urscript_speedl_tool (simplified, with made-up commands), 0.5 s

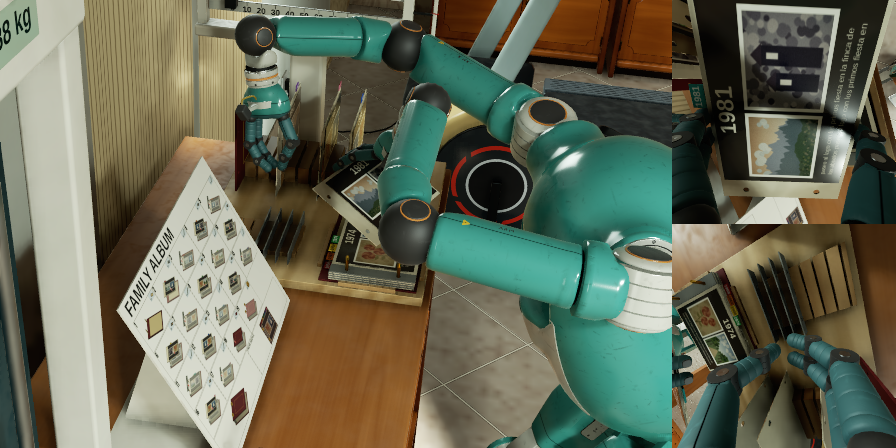R -62 957 1739, 18 97 -18, -87 24 44, 6, tips 0 -12 146, 12 11 147, -12 11 147. L 118 969 1661, -30 90 31, 75 42 -51, 126, tips 0 83 141, 12 -81 142, -12 -81 142. Base. Camera 1104, 3 53 85, 100 -5 0

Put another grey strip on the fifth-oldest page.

right: speedl(in_tool([0.007, 0.034, 0.086, -0.26, -0.14, -0.35]), a=5)
right: rq_move(243)
right: set_thumb([0.000, 0.000, 0.000])
right: set_index([0.000, 0.000, 0.000])
right: set_middle([0.000, 0.000, 0.000])
left: speedl(in_tool([-0.012, 0.043, 0.026, -0.44, -0.16, -0.50]), a=5)
left: rq_move(0)
left: set_thumb([0.000, 0.000, 0.000])
left: set_index([0.000, 0.000, 0.000])
left: set_middle([0.000, 0.000, 0.000])
set_base([0.000, 0.000, 0.000])
